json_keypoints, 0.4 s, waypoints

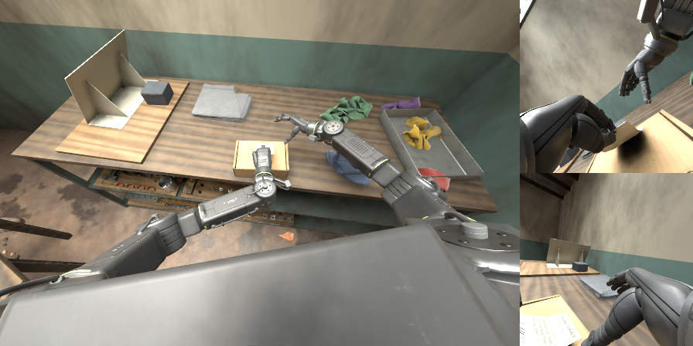R 602 -180 947, 15 70 -70, 86 25 44, 81, tips 13 -10 103, 18 89 104, 4 89 105, -11 90 103, -24 88 86. L 511 -99 931, 68 -13 -72, -72 3 -69, 0, tips 12 -33 104, 20 -42 105, 5 -44 105, -9 -36 47, -18 -35 43. Base. Head -9 60. Camera 119 -12 1480, 49 -8 -87, -16 -99 0
{"right": {"points": [583.6, -263.2, 1030.7, 558.6, -192.2, 924.6, 645.6, -167.2, 968.5], "thumb": [12.5, -10.4, 103.1], "index": [17.8, 88.7, 104.0], "middle": [3.7, 89.3, 104.9], "ring": [-10.8, 90.4, 102.5], "little": [-23.6, 88.0, 85.6]}, "left": {"points": [428.9, -83.5, 1016.9, 503.9, -98.6, 923.9, 518.3, -99.2, 937.8], "thumb": [12.4, -33.4, 103.6], "index": [19.7, -41.6, 105.0], "middle": [4.8, -43.8, 104.6], "ring": [-8.6, -35.6, 47.3], "little": [-18.3, -35.3, 42.9]}, "base": [0.0, 0.0, 0.000], "head": [-0.161, 1.049]}

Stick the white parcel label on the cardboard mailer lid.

{"right": {"points": [586.8, -214.5, 1011.2, 561.8, -143.4, 905.1, 648.8, -118.5, 949.0], "thumb": [13.1, -10.6, 103.2], "middle": [3.7, 89.4, 104.9], "little": [-23.9, 88.2, 85.6]}, "left": {"points": [420.8, -81.5, 990.3, 495.7, -97.2, 897.3, 510.1, -97.9, 911.1], "thumb": [13.7, -42.0, 100.2], "index": [19.0, -36.6, 103.4], "middle": [5.2, -40.4, 102.6], "ring": [-8.0, -34.1, 47.8], "little": [-18.0, -35.4, 42.9]}, "base": [-0.4, -0.6, 0.000], "head": [-0.158, 1.048]}
